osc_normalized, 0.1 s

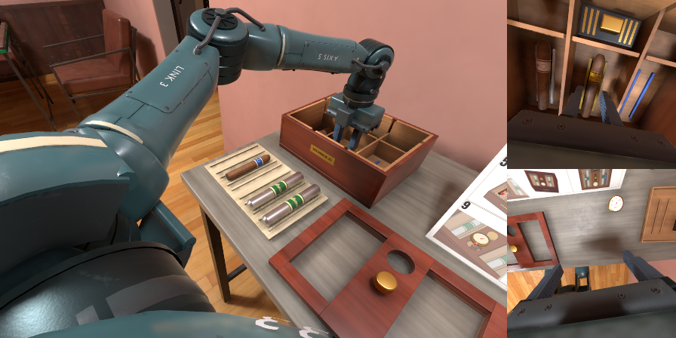R 299 -280 233, 1 0 -100, 0 -100 0, 110. L 588 239 46, 0 0 -100, -14 -99 0, 32. Base. Head 45 42. Camera 89 59 401, 53 53 -67, 71 -71 0

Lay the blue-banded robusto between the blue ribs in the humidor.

[0.000, 0.000, 0.000, 0.000, 0.000, 0.000, -1.00, 0.000, 0.000, 0.129, 0.000, 0.000, 0.000, 0.41, 0.000, 0.000, 0.000, 0.000, 0.000]
